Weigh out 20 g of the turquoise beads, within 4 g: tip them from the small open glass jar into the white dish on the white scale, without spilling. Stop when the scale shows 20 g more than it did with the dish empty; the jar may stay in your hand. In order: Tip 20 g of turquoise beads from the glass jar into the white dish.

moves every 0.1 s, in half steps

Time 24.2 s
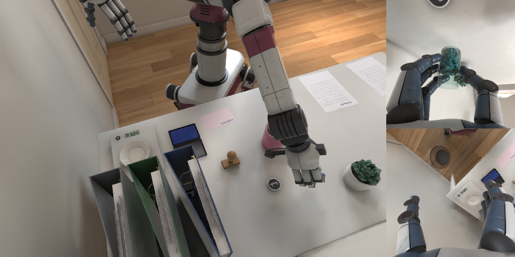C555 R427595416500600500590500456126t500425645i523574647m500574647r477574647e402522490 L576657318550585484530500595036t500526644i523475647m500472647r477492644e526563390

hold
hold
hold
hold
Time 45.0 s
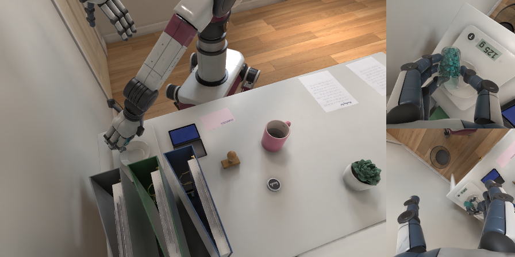C555 R427595416500600500590500456126t500425645i523574647m500574647r477574647e402522490 L429659349451586488554541574036t500525644i523475647m500472647r477493644e508565399

hold
hold
hold
hold
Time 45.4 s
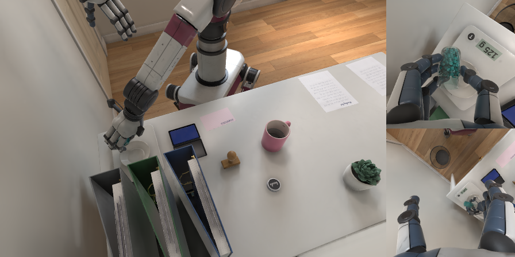C555 R427595416500600500590500456126t500425645i523574647m500574647r477574647e402522490 L429659349451586488554541574036t500525644i523475647m500472647r477493644e508565399

hold
hold
hold
hold
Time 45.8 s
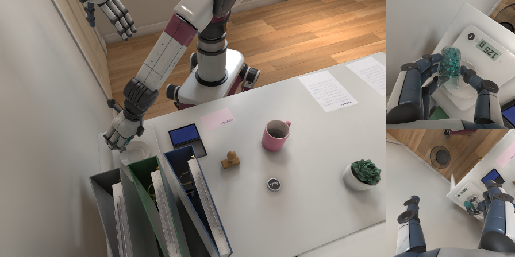C555 R427595416500600500590500456126t500425645i523574647m500574647r477574647e402522490 L429659349451586488554541574036t500525644i523475647m500472647r477493644e508565399

hold
hold
hold
hold
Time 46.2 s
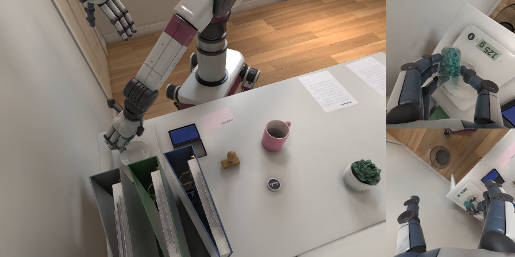C555 R427595416500600500590500456126t500425645i523574647m500574647r477574647e402522490 L429659349451586488554541574036t500525644i523475647m500472647r477493644e508565399

hold
hold
hold
hold
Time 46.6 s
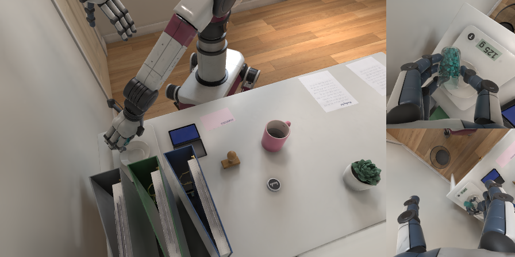C555 R427595416500600500590500456126t500425645i523574647m500574647r477574647e402522490 L429659349451586488554541574036t500525644i523475647m500472647r477493644e508565399

hold
hold
L490512499505500515500
L484522497511500530500
